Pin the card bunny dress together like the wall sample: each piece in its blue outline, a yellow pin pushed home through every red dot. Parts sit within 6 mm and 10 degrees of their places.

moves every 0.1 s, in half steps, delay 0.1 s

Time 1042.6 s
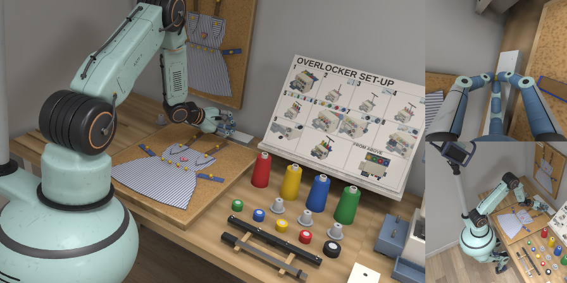C530 R528659559579538547466592482005t500489646i510506646m491505646e468554504

hold
hold
R500500500
hold
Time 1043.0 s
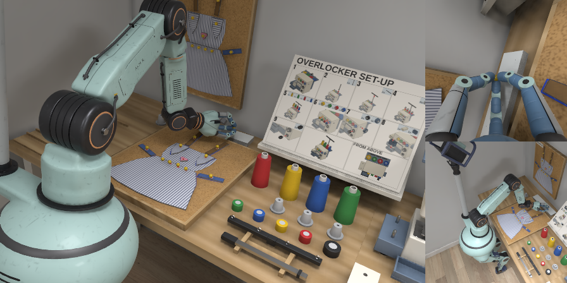C530 R529660560581534548471594483005t500489646i510506646m491505646e469556505

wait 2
R500502500
R500506500
R502508501497500500500
R502508501
hold
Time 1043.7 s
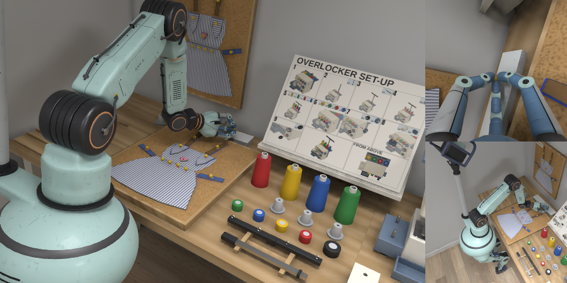C530 R529661561581534548471594482005t500489646i510506646m491505646e469557506

hold
hold
hold
R501502498i491495495
hold
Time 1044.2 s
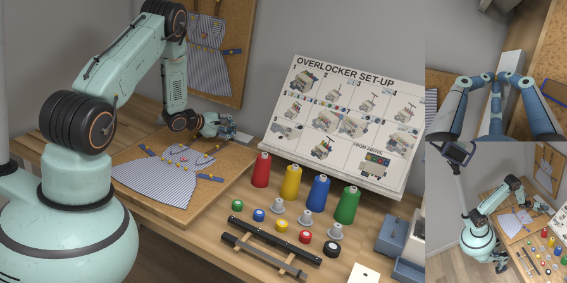C530 R529662560581534548471594482005t500489646i510506646m491505646e469557506

hold
R498502499
hold
R500502500
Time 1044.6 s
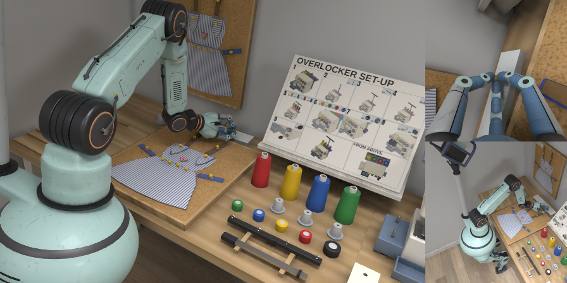C530 R529662560581534548471594482005t500489646i510505646m491505646e469558506

hold
R500502500
R500502500
R500504500
hold
R500500500
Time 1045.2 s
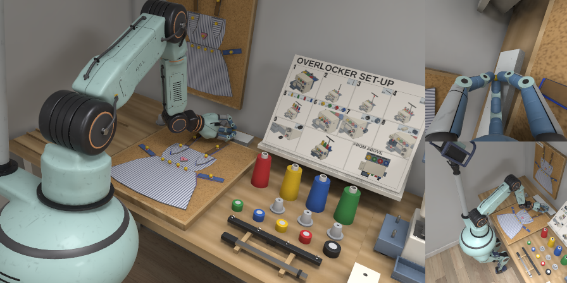C530 R529663560581534548471594482005t500488646i510505646m491504646e469558506

hold
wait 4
R500496500
hold
R500496500
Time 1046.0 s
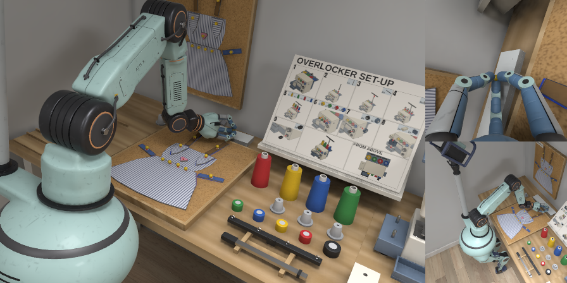C530 R529662560581534548471594482005t500488646i510505646m491505646e469557506

R499498502
hold
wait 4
R500502500
hold
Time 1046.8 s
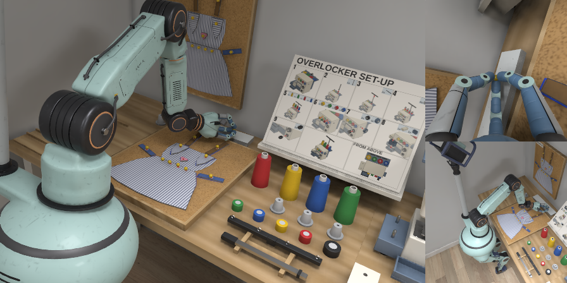C530 R529662560581534548471594482005t500488646i510505646m491505646e469557506

R502502501
R500502500
R500502500
R500502500
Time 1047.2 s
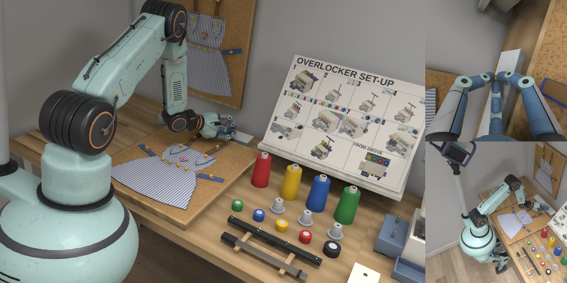C530 R529662560581534548471594482005t500488646i510505646m491505646e469558506

R500502500
R500502500
R500504500
hold
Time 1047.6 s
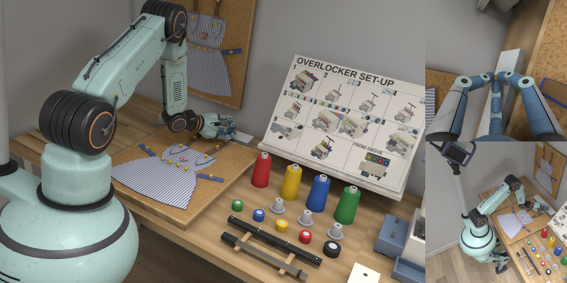C530 R529663561581534548471594482005t500488646i510505646m491505646e469558506

R500500500
hold
hold
hold
hold
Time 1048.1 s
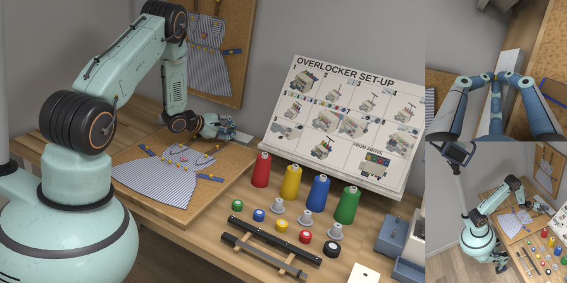C530 R529663561581534548471594482005t500488646i510505646m491504646e469558506

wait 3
R498500499
hold
R498500499
hold
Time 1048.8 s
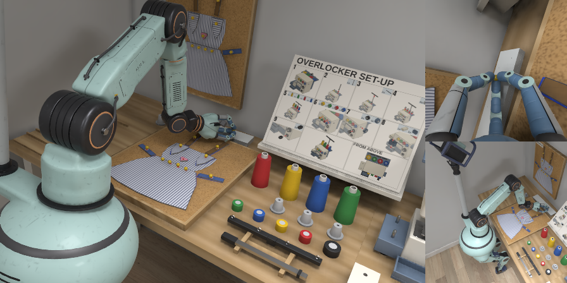C530 R528663560581534548471594482005t500488646i510505646m491505646e469558506

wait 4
R500502500
hold
R500500500
hold
hold
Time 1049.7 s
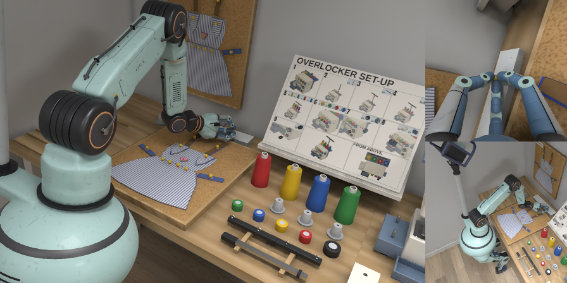C530 R528663560581534548471594482005t500488646i510505646m491504646e469558506

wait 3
R500498500
R500494500
R500490500
R500488500
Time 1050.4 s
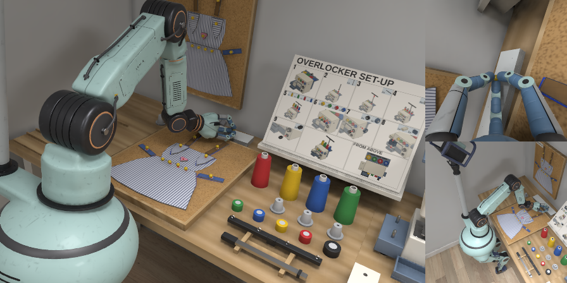C530 R528662560581534548471594482005t500488646i510505646m491505646e469557506

R500492500
hold
R500500500
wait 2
R500498500500504503500
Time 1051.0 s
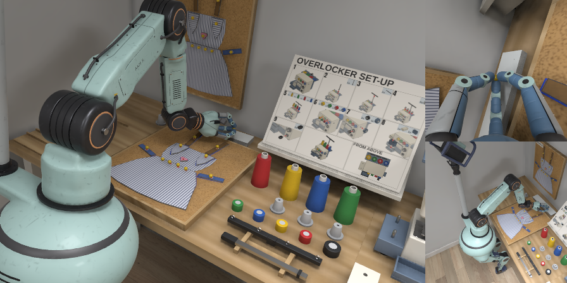C530 R528661560581534548471594482005t500488646i510505646m491505646e469556505

R498498499498512506500
R498496499498518506500
R498496499498520506500
R498496499498522506500
